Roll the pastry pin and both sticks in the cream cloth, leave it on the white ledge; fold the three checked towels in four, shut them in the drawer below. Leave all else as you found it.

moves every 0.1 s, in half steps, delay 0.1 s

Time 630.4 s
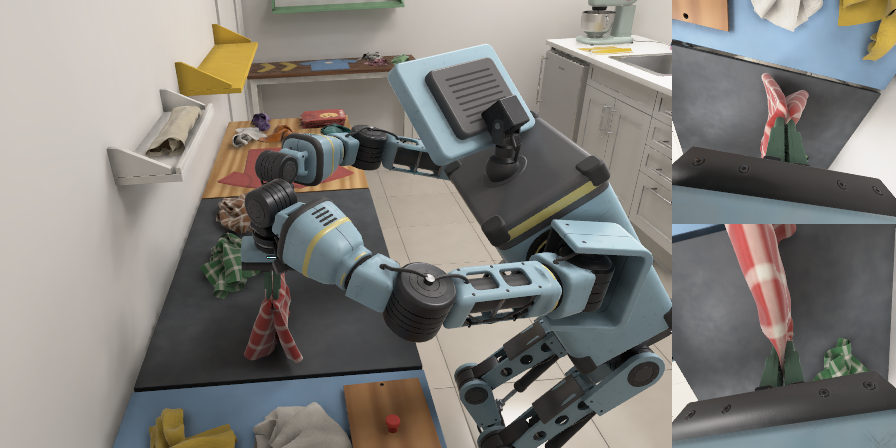C527 R460659520492599487401491493005e515616584 L463652476491599512401492493002e528624427

R478500499499498528500e503488526 L478500497497500528500
R476500497497498532500e503490530 L476500495497500534500
R474500497497498534500 L476502497497500534500
R476502499497498534500 L478504497497500532500
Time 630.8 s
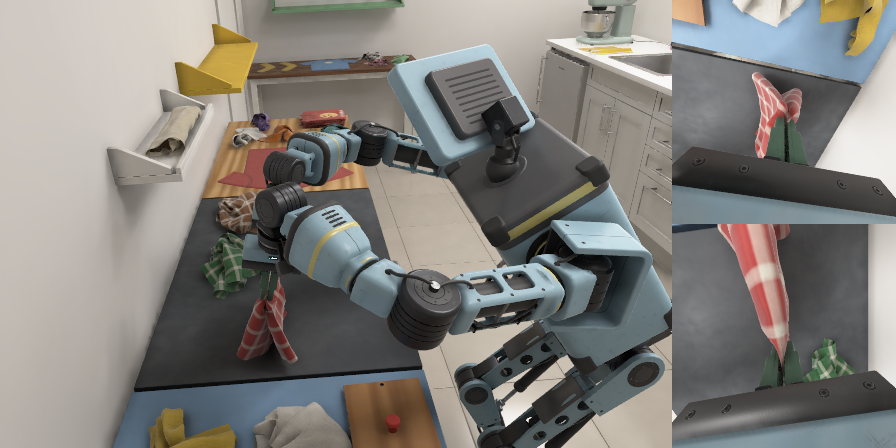C527 R456659520473595486404472493005e515613590 L459652475471595510404472493002e531625421

R482504500497500532500 L482504498497500530500
R494504500497500524500 L494506500499500524500
R506506500500498516500 L508508500500500516500
R520510502500500510500 L524510503500500510500
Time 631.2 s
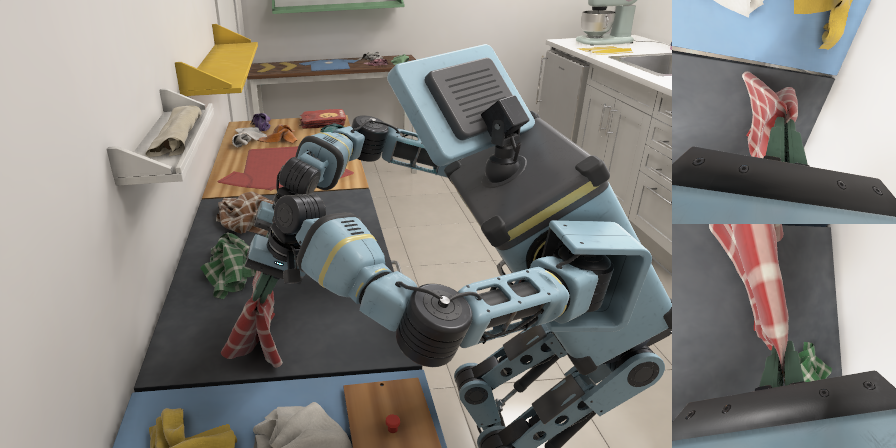C527 R453660519454588484412453493005e516613595 L456653475453588509412453494002e533628415

R532514501498500506500 L536516503500500506500
R540516503500500506500e505492520 L544518503500500506500
R544518503500500506500e507490522 L548520505500500504500
R542518503500500504500 L546520505500500504500
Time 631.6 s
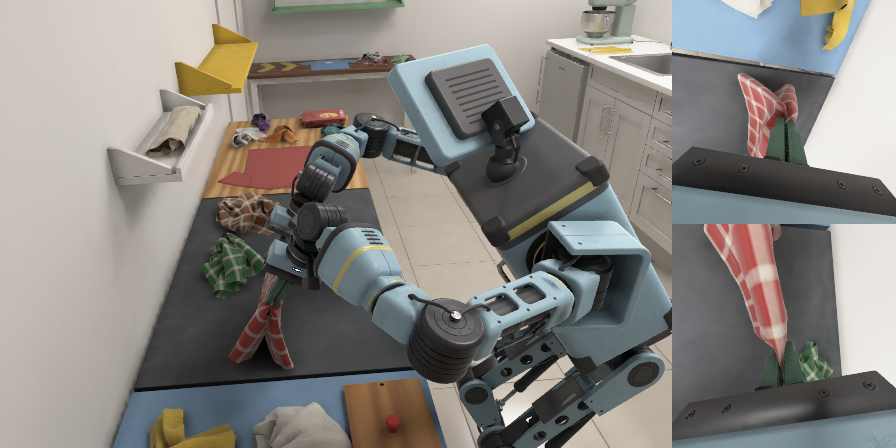C527 R461663520450585484415448493005e517612600 L465657476448585509415448494002e537631409

R538518503500500502500 L542520503
R536518503500500502500 L540520503
R534518503 L540518503
R534518503 L540518503
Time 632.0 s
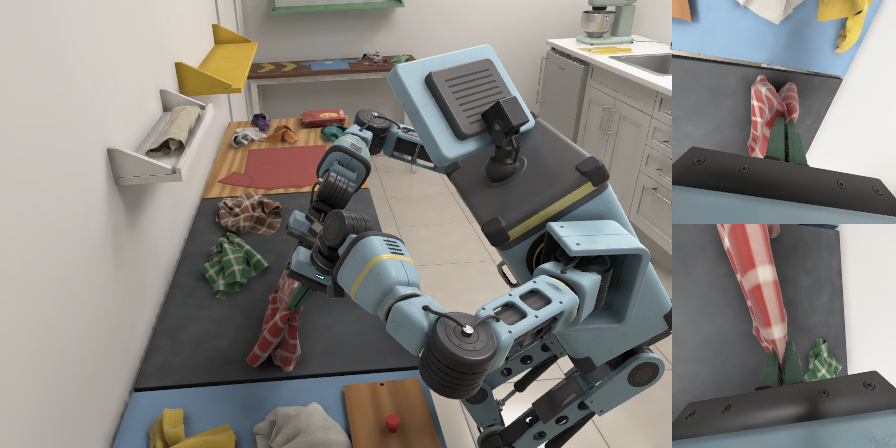C527 R470667521448584484416447493005e518612603 L474661477447584509415447494002e540633405

R534516503 L540520503
R532516503 L538522503
R532518503 L538520503
R532518501e502496504 L536520505
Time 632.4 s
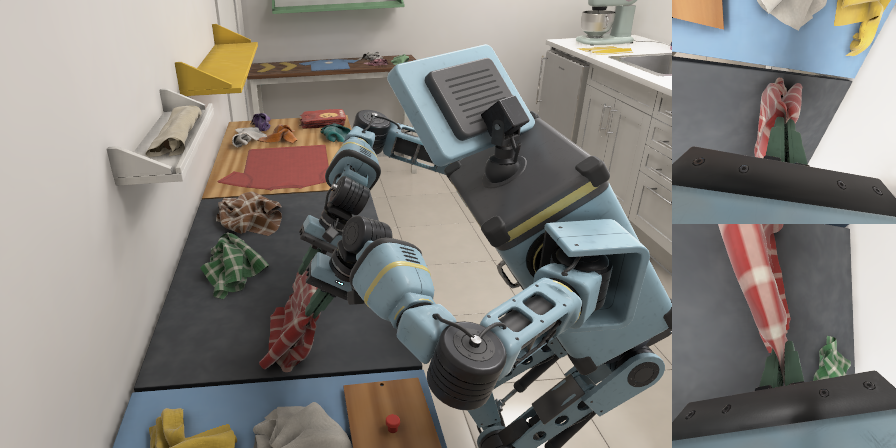C527 R477671521448584484416447493005e518613605 L483665477447584509415447494002e543635402

R530518501 L536522505
R528516501 L536522503e510500490
R528518503 L534522501e510502490
R528520503500500498500 L532522503500500498500
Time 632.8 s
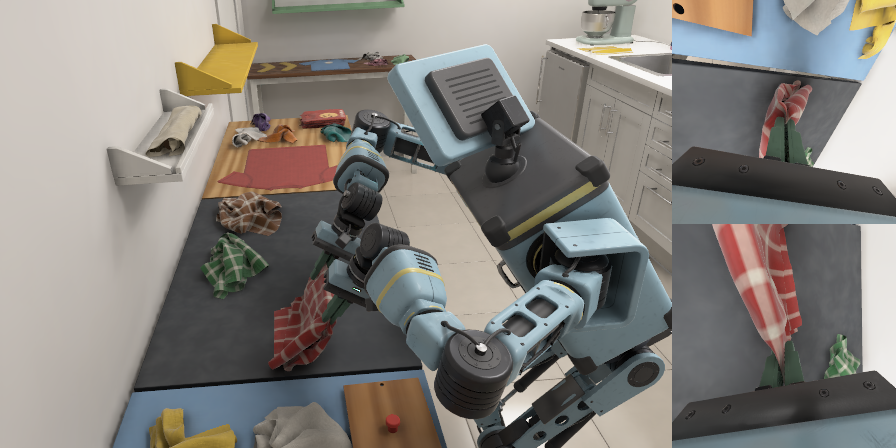C527 R484675521448584484415447493005e518613605 L491670478447584509415447494002e545637400

R526520503 L534526503
R524518503500500498500 L532526503
R526518501 L532526503500500498500
R526518501 L530524503
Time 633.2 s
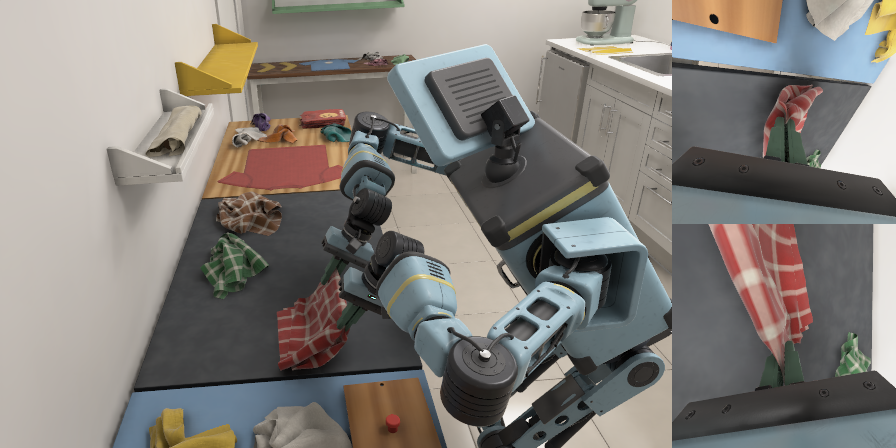C527 R490679522450585484414449493005e518615605 L498676478448585509415448494002e546640398

R524520501500500498500 L530524503500500498500
R522518501 L528524503
R522516503 L526522503500500498500
R522516503500500498500 L526520503
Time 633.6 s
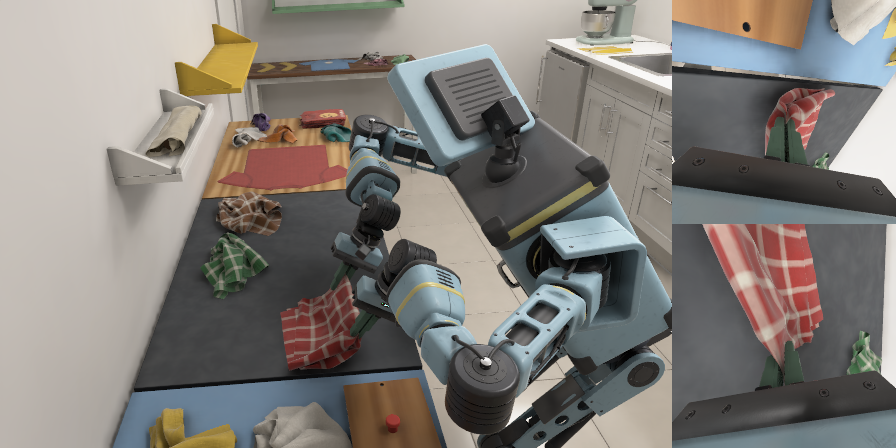C527 R495683522451586484414449493005e517617605 L504681479449585509414449494002e547642398

R522516503 L526520503500500498500
R522516501 L526520501500500498500
R522516501e498500494 L526520501500500498500
R522516501500500498500 L526520503500500498500
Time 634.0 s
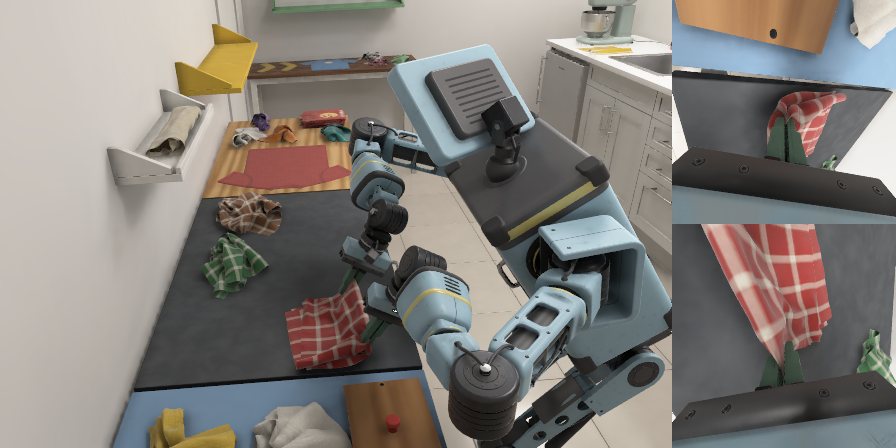C527 R500687523452586484413451493005e516618604 L510686479450586509413451494002e548645397

R520514500 L524520503500500498500
R518514502500500498500 L520518502500500498500e500502502
R516512502 L516514502500500498500
R512508500500500498500 L512510502500500498500
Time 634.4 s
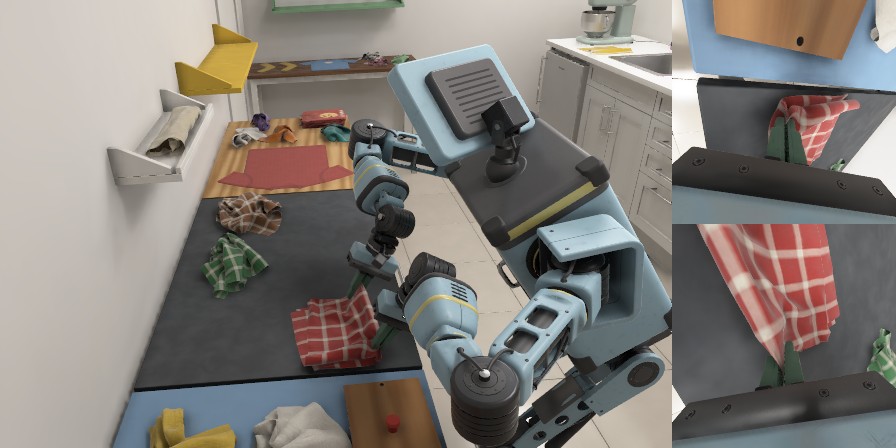C527 R504690523453587484413452493005e516619603 L515690479451587509413452494002e548646397

R508506500 L508508500500500498500
R504504500 L504506500500500498500
hold
hold
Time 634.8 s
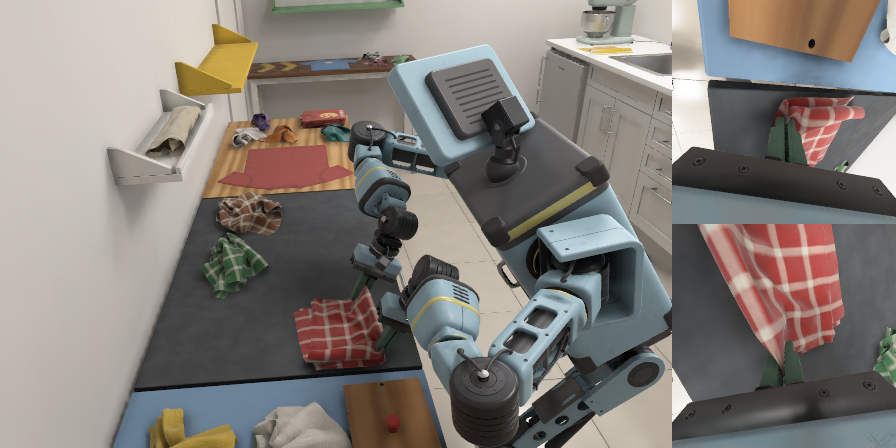C527 R506691523454587484412453494005e516620603 L516691480453588509412453494002e548647397

hold
hold
R500500500500500500510 L502498500500500498510
R502500500500500500511 L504498500500500496512
R504498500 L504500500500500494500
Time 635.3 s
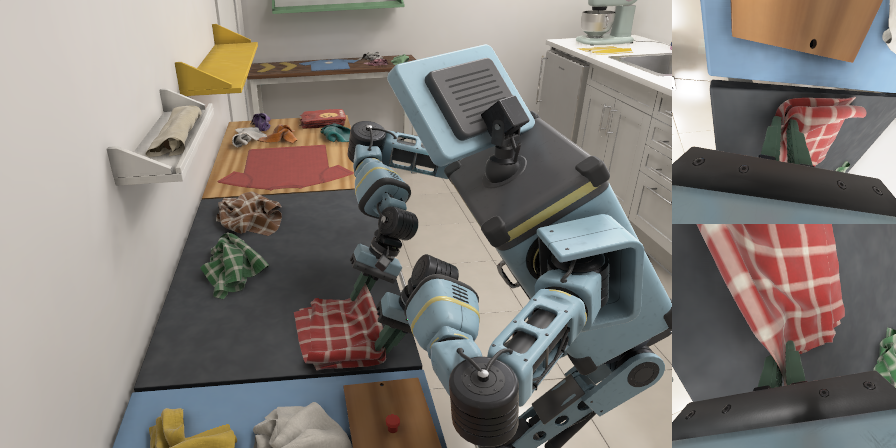C527 R506691523454587484412453494016e516620603 L517691480454588509411455494014e548647397

R504498500500500500504 L502500500500500492500
R506498500 L502496500502500492500
R508496500500500500504 L502494500502500490504
R508494500 L502492500500500488500
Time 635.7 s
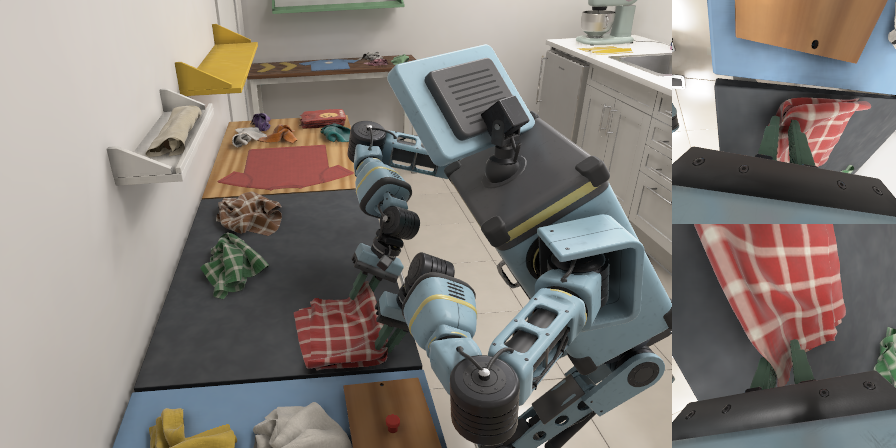C527 R508691523454588485412453494024e516620603 L518690480461592510408462494018e548646397

R508490500500500498500 L502488500500500488503
R508480502500500488500 L502478500500500486500
R510466502503500478500 L504468500500500484503
R512454500503500472500 L504458500502500482500
